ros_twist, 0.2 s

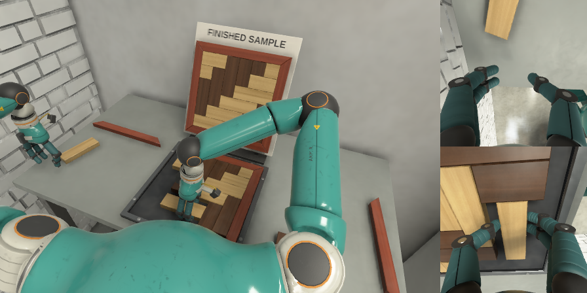R 334 4 26, 2 4 -100, -95 31 0, 40, tips 0 -29 145, 12 28 146, -12 28 146. L 444 482 74, -2 0 -100, -30 -95 1, 49, tips 0 33 145, 12 -33 147, -12 -32 147. Base. Camera -117 -88 680, 75 3 -66, 6 -100 3

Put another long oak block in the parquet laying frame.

right_twist: {linear: {x: 0.003, y: 0.000, z: 0.002}, angular: {x: 0.00, y: 0.00, z: 0.00}}
right_gripper: {position: 0.043}
right_thumb: {thumb_x: 0.000, thumb_y: -0.028, thumb_z: 0.005}
right_index: {index_x: 0.000, index_y: 0.031, index_z: 0.003}
right_middle: {middle_x: 0.000, middle_y: 0.031, middle_z: 0.003}
left_twist: {linear: {x: 0.000, y: 0.000, z: 0.000}, angular: {x: 0.00, y: 0.00, z: 0.00}}
left_gripper: {position: 0.049}
left_thumb: {thumb_x: 0.000, thumb_y: 0.000, thumb_z: 0.000}
left_index: {index_x: 0.000, index_y: 0.000, index_z: 0.000}
left_middle: {middle_x: 0.000, middle_y: 0.000, middle_z: 0.000}
cmd_vel: {linear: {x: 0.000, y: 0.000}, angular: {z: 0.00}}
